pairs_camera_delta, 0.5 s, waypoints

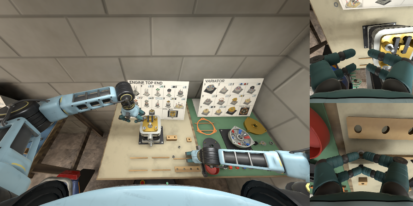R 244 339 651, -1 47 88, -100 4 -4, 6, tips 19 -12 109, 19 11 110, -19 7 108, -19 -6 108. L -121 95 587, 0 62 78, 100 7 -6, 22, tips 19 19 109, 19 -19 109, -19 -19 109, -19 19 109. Base. Head 0 52. Camera 1526, 0 -62 -78

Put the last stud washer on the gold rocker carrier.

R: position x=-1 y=+12 z=-5 rotation rx=-6.7 ry=+0.5 rz=-0.3 grip=-6 thumb thumb_x=+0 thumb_y=+3 thumb_z=-1 index index_x=+0 index_y=-4 index_z=-3 middle middle_x=+0 middle_y=-1 middle_z=+0 ring ring_x=+0 ring_y=+0 ring_z=-1 | L: position x=+0 y=+0 z=+0 rotation rx=+0.1 ry=+0.1 rz=+0.1 grip=+1 thumb thumb_x=+0 thumb_y=+0 thumb_z=+0 index index_x=+0 index_y=+0 index_z=+0 middle middle_x=+0 middle_y=+0 middle_z=+0 ring ring_x=+0 ring_y=+0 ring_z=+0 | base forward=+0 left=+0 turn_left=+0.0
